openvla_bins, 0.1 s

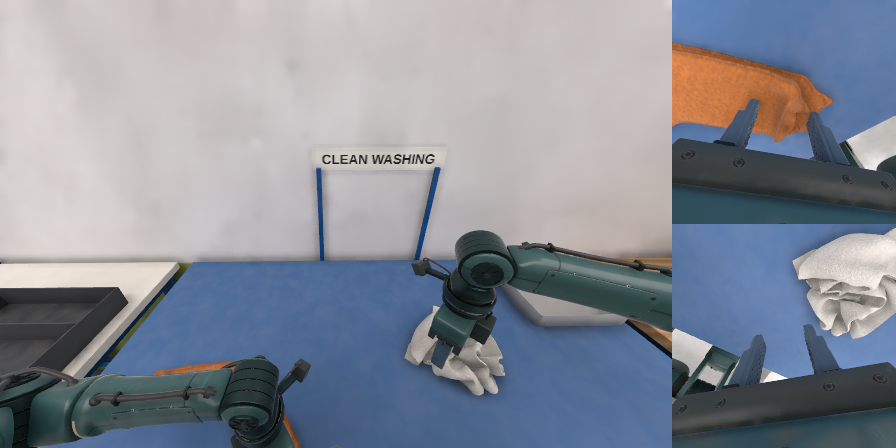R 199 227 408, 0 87 50, 70 -36 62, 46. L -111 400 395, 0 87 49, 65 38 -66, 58. Base. Head 0 30. Camera 1373, 0 -87 -50

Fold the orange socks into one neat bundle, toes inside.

128 128 128 128 128 128 107 128 129 128 128 128 128 135 128 128 128 128 128
